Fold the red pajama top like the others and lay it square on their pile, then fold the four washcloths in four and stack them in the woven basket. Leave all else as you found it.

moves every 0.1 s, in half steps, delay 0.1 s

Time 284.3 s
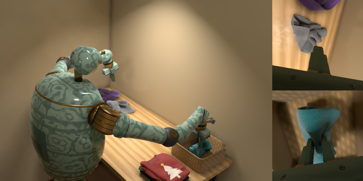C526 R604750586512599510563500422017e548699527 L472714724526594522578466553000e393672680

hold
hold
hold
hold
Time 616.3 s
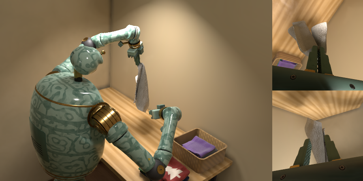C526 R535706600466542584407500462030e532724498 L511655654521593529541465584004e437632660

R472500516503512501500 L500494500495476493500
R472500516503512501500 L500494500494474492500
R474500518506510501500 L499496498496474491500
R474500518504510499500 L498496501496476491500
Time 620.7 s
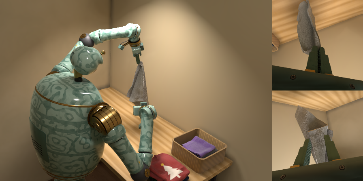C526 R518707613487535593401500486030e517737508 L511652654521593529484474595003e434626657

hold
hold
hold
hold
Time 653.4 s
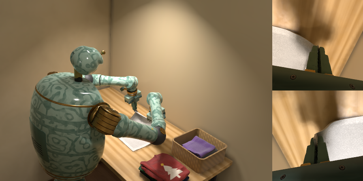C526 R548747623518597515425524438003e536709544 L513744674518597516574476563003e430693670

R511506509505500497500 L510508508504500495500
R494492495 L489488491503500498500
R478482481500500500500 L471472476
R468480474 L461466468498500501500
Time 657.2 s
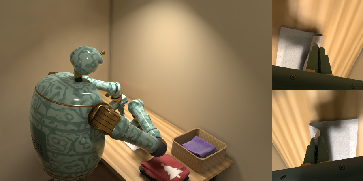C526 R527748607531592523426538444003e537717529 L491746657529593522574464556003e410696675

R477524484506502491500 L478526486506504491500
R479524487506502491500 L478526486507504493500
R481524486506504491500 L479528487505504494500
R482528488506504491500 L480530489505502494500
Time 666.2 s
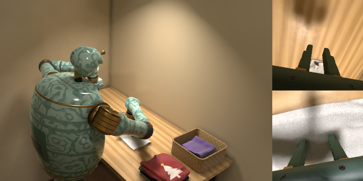C526 R507765630501600500445501583046e522711559 L445726674511599509576486563024e367675673

R500506500
R500506500
R499506498
R499506498
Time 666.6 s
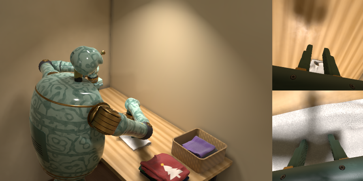C526 R507767630501600500445501583046e521712559 L445726674511599509576486563024e367675673

R500506500
hold
hold
R499506498500500500490
R499506498500500500490
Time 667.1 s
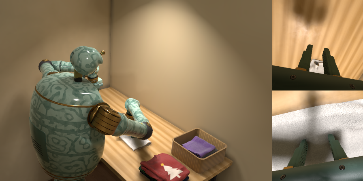C526 R507767630501600500445501583046e521712559 L445726674511599509576486563024e367675673

R499506498501500502490
R499506498501500502490
R501506497500500500490
R501506497500500500490
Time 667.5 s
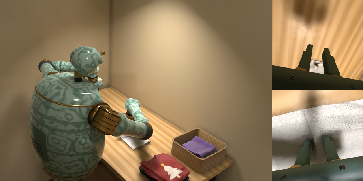C526 R507767630500600500444500583028e521712558 L445726674511599509576486563024e367675673

R500506500500500500490
R500506500500500500490
R499506498500500500491
R501506497500500500494
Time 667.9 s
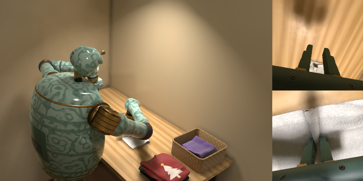C526 R507767630501600500444500583012e521712558 L445726674511599509576486563024e367675673

R501506497498500501494
R501506497498500501495
R501506497500500500495
R501506497500500500495
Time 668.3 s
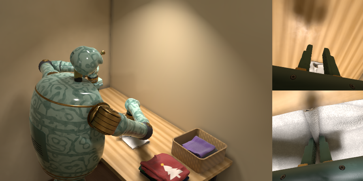C526 R507767630500600500444500583010e521712558 L445726674511599509576486563024e367675673

hold
hold
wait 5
R499496498
R499486498
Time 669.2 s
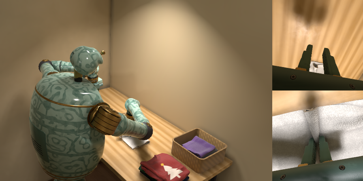C526 R507767630500600500444500583009e522712558 L445726674511599509576486563024e367675673

R500476500
R500466500
R500460500
R502456499
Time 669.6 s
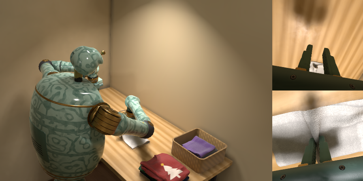C526 R507761630500600500444500583009e523710559 L445726674511599509576486563024e367675673

R502448499
R502444499
R508438502499500498500
R514434503501498497500
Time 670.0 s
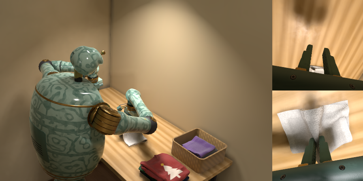C526 R507749630501600500444500583009e526704560 L445726674511599509576486563024e367675673

R522434504502496496500
R529436504502496496500
R534448504502498496500e513472498
R538462503502498496500
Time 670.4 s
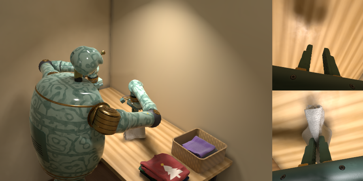C526 R513735631503600502442500582009e531694561 L445726674511599509576486563024e367675673

R544474504504496495500
R548484503504496495500
R556488503504498495500
R564490502505496494500
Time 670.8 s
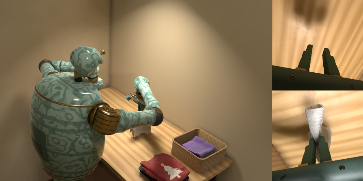C526 R523730632506600504441500580009e533691560 L445726674511599509576486563024e367675673

R568490500505496494500
R569492499504496495500
R571494498504498495500
R568496497505498494500
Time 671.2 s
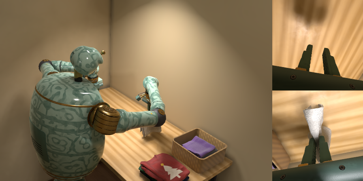C526 R538728631510599507439500579009e536691557 L445726674511599509576486563024e367675673

R566498494505496494500
R562500492504498495500
R558500489504500495500
R557500488504498495500
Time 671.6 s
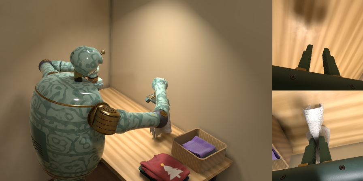C526 R553728630513599510438500578009e538690554 L445726674511599509576486563024e367675673

R551502489504498495500
R545502488
R538502489502500496500
R534502489
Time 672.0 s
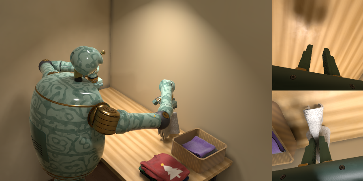C526 R564728627516598512437500578009e540690551 L445726674511599509576486563024e367675673

R528502491502498496500
R522502493
R511502495
hold
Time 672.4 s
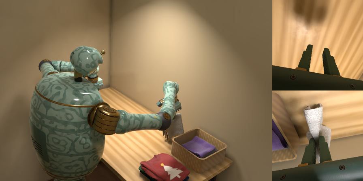C526 R570729625518597514436501577009e542691549 L445726674511599509576486563024e367675673

hold
hold
hold
hold
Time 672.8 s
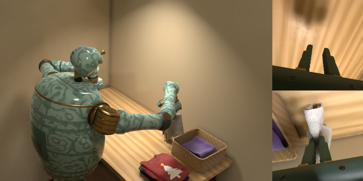C526 R570729625518597514436501577009e542691549 L445726674511599509576486563024e367675673

hold
hold
R500498500
hold
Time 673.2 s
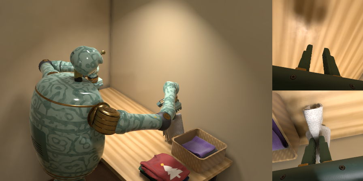C526 R570729625518597514436501577009e542691549 L445726674511599509576486563024e367675673

hold
hold
hold
hold
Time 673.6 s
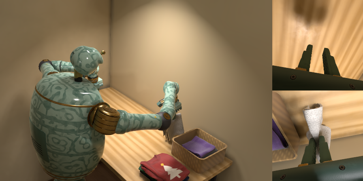C526 R570729625518597514436501577009e542691549 L445726674511599509576486563024e367675673

hold
hold
hold
hold
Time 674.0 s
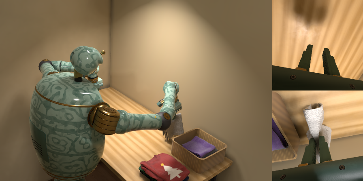C526 R570729625518597514436501577009e542691549 L445726674511599509576486563024e367675673

hold
hold
hold
hold
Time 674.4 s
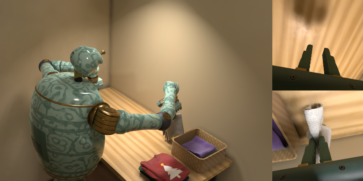C526 R570729625518597514436501577009e542691549 L445726674511599509576486563024e367675673

R502500496501500502500
R506502491
R511502488504498502500
R514502485
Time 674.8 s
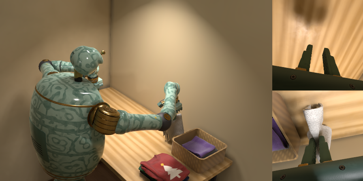C526 R571730624517598514436500577009e542691548 L445726674511599509576486563024e367675673

R515504483504500502500
R516504482505500504500
R520506479505498504500
R521508478505498504500
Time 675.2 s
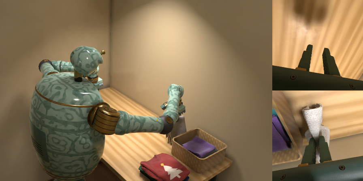C526 R574731621514597518436495577009e544692544 L445726674511599509576486563024e367675673

R525506473506498505500
R525504473506498505500
R526506470505498504500
R526506470505498504500
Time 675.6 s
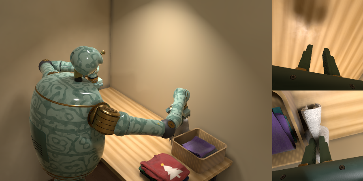C526 R580733615510597522435490575009e546694538 L445726674511599509576486563024e367675673

R527506472505498504500
R529506471503500505500
R526504470503500505500
R527504469502498503500
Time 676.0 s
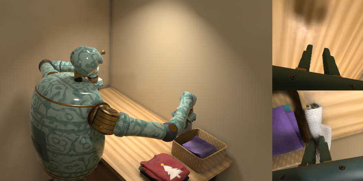C526 R586734608507597525435485574009e548695532 L445726674511599509576486563024e367675673

R527504469
R527504469501498502500
R527502469
R529502468
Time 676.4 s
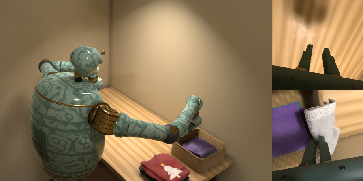C526 R592735602504596526434483573009e549695528 L445726674511599509576486563024e367675673

R529504468498498501500
R527504469497498499500
R527502469496500498500
R528502466495500496500
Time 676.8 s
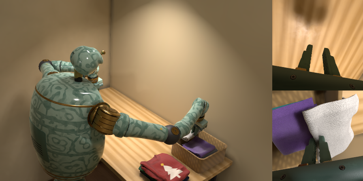C526 R598736595504597525433484573009e550695526 L445726674511599509576486563024e367675673

R528504464494500495500
R528506466493500493500
R526510468493500493500
R525512469493500493500
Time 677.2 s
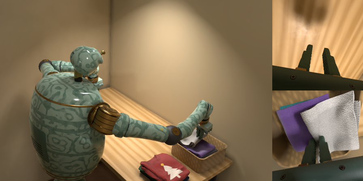C526 R605738587508598520433490573009e550694524 L445726674511599509576486563024e367675673

R524514471494500495500
R522516475494500495500
R519516478494500495500
R515514480495500496500
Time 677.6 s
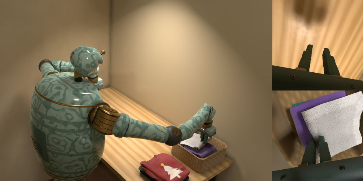C526 R610741581512598516432496574009e551694523 L445726674511599509576486563024e367675673

R512512482497500495500
R511512485497500495500
R511510488
R506508491
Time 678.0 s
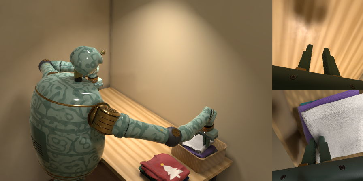C526 R613744578514598513432500574009e551694522 L445726674511599509576486563024e367675673

R502504496499500498500
hold
hold
hold
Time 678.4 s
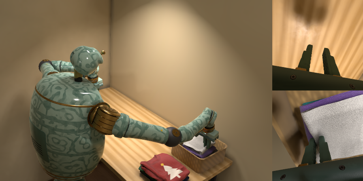C526 R613745577515598513432501574009e551695522 L445726674511599509576486563024e367675673

hold
hold
R499500498500500500521
hold
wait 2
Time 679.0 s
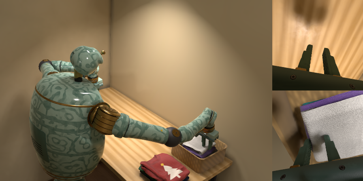C526 R613745577515598513432501574030e550695522 L445726674511599509576486563024e367675673

R500498500
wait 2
R501490497
R501478497
R501466497
R502456496498500501500
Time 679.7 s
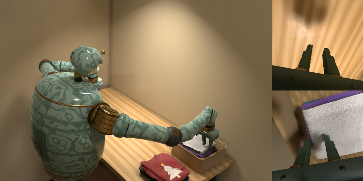C526 R613742577515598513432501574030e551694521 L445726674511599509576486563024e367675673

R499450496497498502500
R494446499497494502500
R484446499495490503500
R470448499492488506500
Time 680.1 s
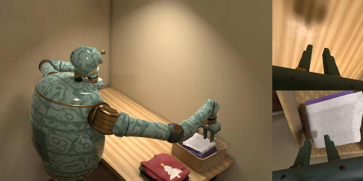C526 R613731576513599511430501571030e552689522 L445726674511599509576486563024e367675673

R461452500493486507500
R454458500491484508500
R451464499491482508500
R448468499491480508500
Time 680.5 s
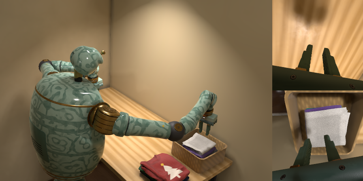C526 R604721576507600506422502563030e553686521 L445726674511599509576486563024e367675673

R447474497491480508500
R449478496493482507500
R454484497495484506500
R464490498496488508500
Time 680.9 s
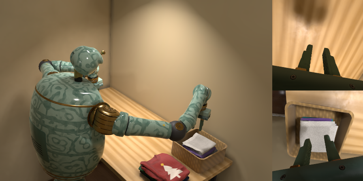C526 R593715576503600502414501551030e554684518 L445726674511599509576486563024e367675673

R478494500496494505500
hold
R497500499
R499500498501500502500
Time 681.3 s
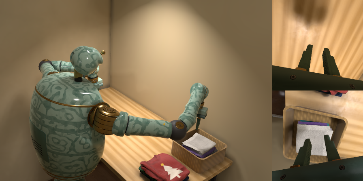C526 R590714576500600500412500547030e554682517 L445726674511599509576486563024e367675673

hold
R499500498500500500540 L499498498500500500540
R490496492498502501540 L499498498500500500540
R480490482498504501540 L500500500500500500540
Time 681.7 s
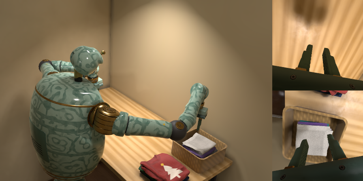C526 R589714576500600500412500547059e554682516 L445726674511599509576486563024e367675673

R471482471498506501540 L500500500500500500540
R458478463498508504500 L499498498500500500540
R450474454496510505500 L499498498500500500540
R444474446495510506500 L499500498500500500540
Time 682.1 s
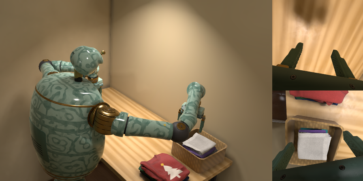C526 R582710569498600498415499552110e555679508 L445726674511599509576486563078e367675673

R440478444495512506500 L499500498500500500529
R440482444495512506500
R442484443495510506500 L500498500
R442488443495508506500e487470441
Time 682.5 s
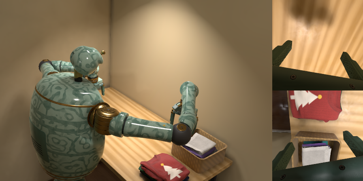C526 R569706557495600495419499559110e554673494 L445726674511599509576486563110e367675673

R441490441494508509500e484472445
R441490441494508509500e481476443
R444492443493508507500e481486450
R448494448495508506500
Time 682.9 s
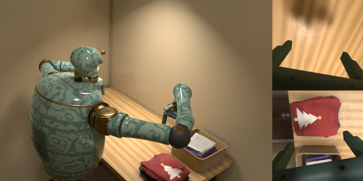C526 R557704545490599492423498564110e550667481 L446726674511599509576486563110e367675673

R457496459495506506500
R469496468495504503500
R482498481497502502500
R493498493
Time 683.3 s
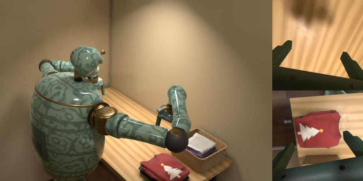C526 R548704537487599489426498567110e547666473 L446726674511599509576486563110e367675673

hold
hold
hold
hold
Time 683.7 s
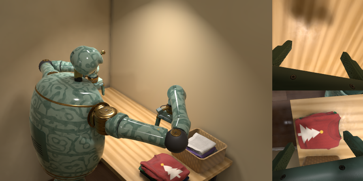C526 R548703536487598489426498567110e546666472 L446726674511599509576486563110e368675673

hold
hold
hold
hold
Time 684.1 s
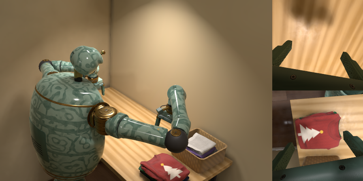C526 R548703536487598489426498567110e546666472 L446726674511599509576486563110e368675673

hold
hold
hold
hold
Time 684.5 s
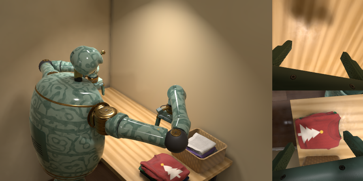C526 R548703536487598489426498567110e546666472 L446726674511599509576486563110e368675673

done
